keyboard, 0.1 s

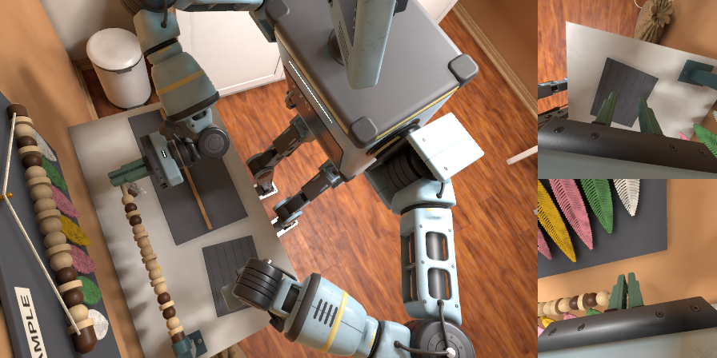R -188 686 251, -89 11 -45, -45 0 89, 5. L 98 812 41, 1 100 0, -90 1 -43, 36. Base. Camera 919, 17 92 36, 98 -19 0

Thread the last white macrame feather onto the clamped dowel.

R> d1 s2 x5
